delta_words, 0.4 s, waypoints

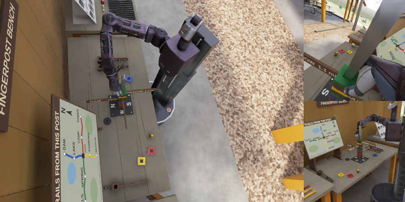R 1 1015 461, 30 95 5, 17 0 -99, 50, tips 12 8 105, 20 71 105, 5 71 106, -9 36 47, -18 35 43. Base. Camera 1303, 19 91 36, 98 -20 0

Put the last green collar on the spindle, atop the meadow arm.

R down 2 open 20t500490500i500510500m500510500r500498503l500498503 B500500500
